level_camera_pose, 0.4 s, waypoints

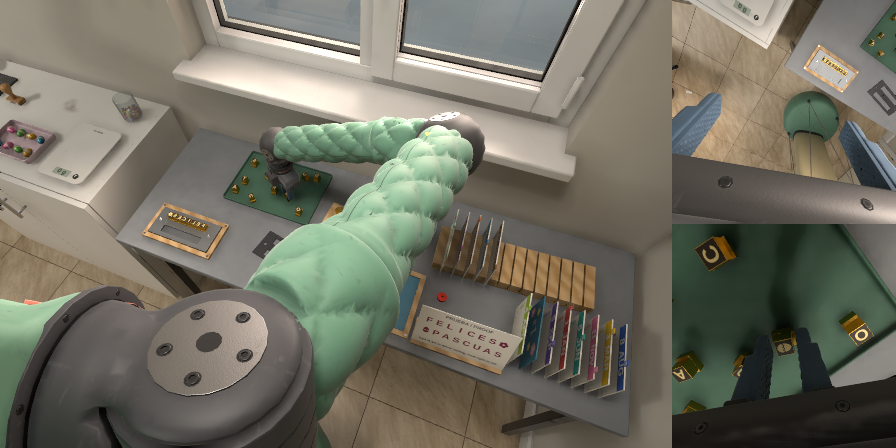R -186 988 716, 0 100 -1, 58 -1 -81, 23. L -716 368 684, 0 100 0, 100 0 -7, 110. Base. Camera 1783, -4 85 52, 100 4 0
R454747429500600499558499419023 L321592421500600500600500493110 B500500500

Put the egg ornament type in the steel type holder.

R454749429500600499558500419023
